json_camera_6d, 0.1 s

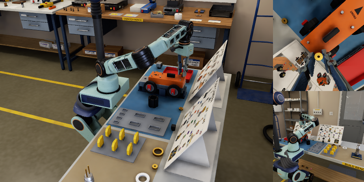R 277 -114 1534, 3 86 51, -68 -36 64, 24. Base. Camera 848, -3 -86 -51
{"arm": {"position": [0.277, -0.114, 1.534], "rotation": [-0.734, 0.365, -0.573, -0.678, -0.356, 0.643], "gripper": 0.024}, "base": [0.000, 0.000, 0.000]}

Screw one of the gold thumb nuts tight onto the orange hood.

{"arm": {"position": [0.278, -0.108, 1.538], "rotation": [-0.746, 0.360, -0.560, -0.665, -0.363, 0.653], "gripper": 0.000}, "base": [0.000, 0.000, 0.000]}
